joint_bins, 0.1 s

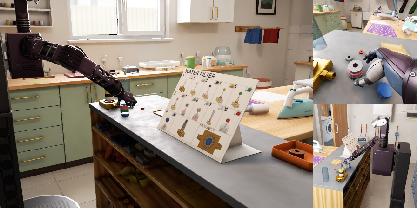R joints 79 76 -111 106 52 -12 78, 480 -264 47, 10 57 -82, 98 -18 -1, 61, tips 13 3 105, 20 76 106, 5 76 105, -9 34 55, -18 33 50. Torso joints 724. Base. Camera -122 -1652 419, 48 84 -24, 87 -50 -1

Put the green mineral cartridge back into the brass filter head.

115 124 139 127 113 126 140 172 128 131 128 128 124 128 128 123 128 128 128 128 128 128 128 128 128 128 128
